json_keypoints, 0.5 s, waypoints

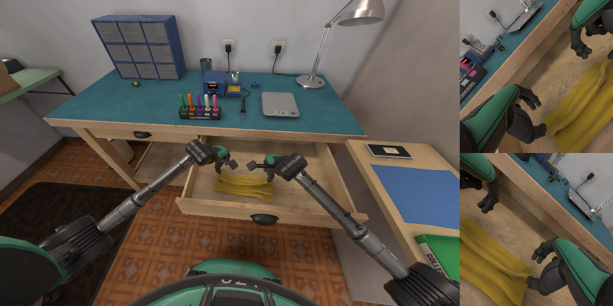R 473 -114 796, -1 0 -100, 100 4 -1, 34, tips 15 23 124, 23 71 126, 6 71 125, -10 40 66, -21 39 59. L 497 77 795, 0 0 -100, -95 33 0, 36, tips 15 -21 124, 24 -73 126, 7 -72 125, -10 -40 66, -22 -39 59. Base. Head 5 44. Camera 121 7 1327, 65 6 -76, 9 -100 -1
{"right": {"points": [474.9, -113.3, 916.2, 446.4, -114.9, 796.6, 500.2, -112.9, 795.9], "thumb": [14.6, 22.5, 124.4], "index": [23.4, 71.3, 125.6], "middle": [6.2, 71.3, 125.4], "ring": [-10.1, 40.5, 66.3], "little": [-20.9, 39.1, 59.2]}, "left": {"points": [496.9, 77.0, 915.5, 470.4, 86.4, 795.5, 523.5, 68.0, 795.5], "thumb": [15.4, -21.2, 124.1], "index": [23.7, -72.5, 125.6], "middle": [6.5, -72.5, 125.4], "ring": [-10.0, -40.0, 66.1], "little": [-21.8, -39.4, 59.0]}, "base": [0.0, 0.0, 0.000], "head": [0.088, 0.769]}

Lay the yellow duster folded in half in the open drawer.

{"right": {"points": [459.7, -113.4, 896.7, 432.7, -107.8, 776.8, 486.3, -102.4, 777.1], "thumb": [14.7, 22.3, 124.5], "index": [23.5, 71.7, 125.6], "middle": [6.2, 71.3, 125.6], "ring": [-10.1, 40.5, 66.5], "little": [-21.4, 39.2, 58.9]}, "left": {"points": [477.0, 72.7, 898.9, 449.4, 71.9, 778.7, 504.0, 57.4, 779.6], "thumb": [15.2, -20.6, 124.1], "index": [23.7, -72.4, 125.5], "middle": [6.5, -72.6, 125.4], "ring": [-10.0, -39.9, 66.1], "little": [-21.3, -39.5, 58.6]}, "base": [0.0, -0.2, 0.000]}
